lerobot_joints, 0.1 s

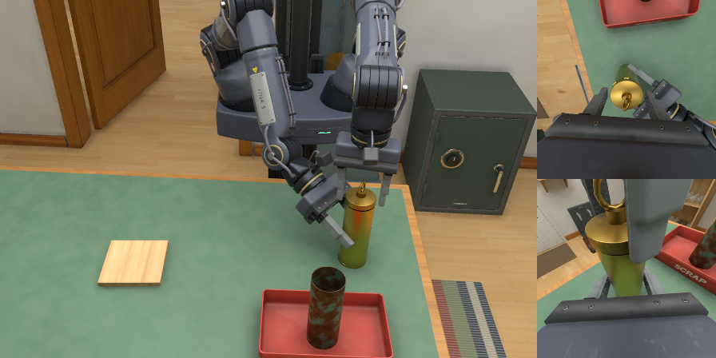R joints -25 62 -16 93 -47 -34 22, 620 77 911, 60 65 -46, 73 -68 0, 55. L joints -31 61 -35 50 10 79 173, 618 76 1005, 0 0 -100, -26 -97 0, 67. Torso joints 528. Base. Camera 1414 -120 1623, -81 2 -59, 2 100 1
{"right_j1.pos": -25.0, "right_j2.pos": 61.6, "right_j3.pos": -16.3, "right_j4.pos": 92.6, "right_j5.pos": -47.3, "right_j6.pos": -33.6, "right_j7.pos": 22.3, "right_grip.pos": 50, "left_j1.pos": -30.5, "left_j2.pos": 60.6, "left_j3.pos": -35.0, "left_j4.pos": 49.8, "left_j5.pos": 10.4, "left_j6.pos": 78.7, "left_j7.pos": 173.3, "left_grip.pos": 61, "t1.pos": 527.6, "forward.pos": 0.0, "left.pos": 0.0, "turn_left.pos": 0.0}

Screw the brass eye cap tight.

{"right_j1.pos": -25.0, "right_j2.pos": 61.8, "right_j3.pos": -16.2, "right_j4.pos": 92.3, "right_j5.pos": -47.5, "right_j6.pos": -33.2, "right_j7.pos": 22.5, "right_grip.pos": 45, "left_j1.pos": -30.5, "left_j2.pos": 60.6, "left_j3.pos": -35.0, "left_j4.pos": 49.9, "left_j5.pos": 10.4, "left_j6.pos": 78.6, "left_j7.pos": 173.3, "left_grip.pos": 26, "t1.pos": 527.4, "forward.pos": 0.2, "left.pos": 0.1, "turn_left.pos": 0.0}
